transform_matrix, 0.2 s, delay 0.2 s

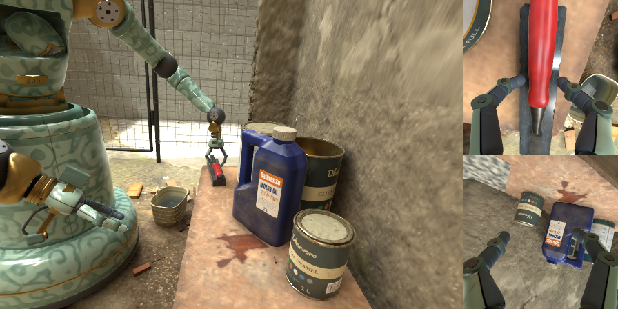R 533 -1 180, 41 70 -58, -91 27 -31, 56, tips 0 -34 96, 0 33 97. L 260 458 54, 22 -14 -96, -57 -82 -1, 28, tips 0 20 95, 0 -19 96. Camera 850 -117 413, -63 69 -36, 72 69 6
right matrix: 0.060 -0.910 0.410 0.533 -0.660 0.272 0.701 -0.001 -0.749 -0.312 -0.584 0.180; gripper: 0.056; thumb: 0.000 -0.034 0.096; index: 0.000 0.033 0.097
left matrix: 0.790 -0.571 0.223 0.260 -0.553 -0.821 -0.142 0.458 0.264 -0.012 -0.964 0.054; gripper: 0.028; thumb: 0.000 0.020 0.095; index: 0.000 -0.019 0.096

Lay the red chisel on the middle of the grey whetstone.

right matrix: 0.060 -0.910 0.410 0.533 -0.659 0.272 0.701 -0.001 -0.750 -0.312 -0.584 0.180; thumb: 0.000 -0.034 0.097
left matrix: 0.790 -0.570 0.224 0.249 -0.553 -0.821 -0.142 0.465 0.265 -0.012 -0.964 0.131; gripper: 0.056; thumb: 0.000 0.034 0.096; index: 0.000 -0.033 0.096
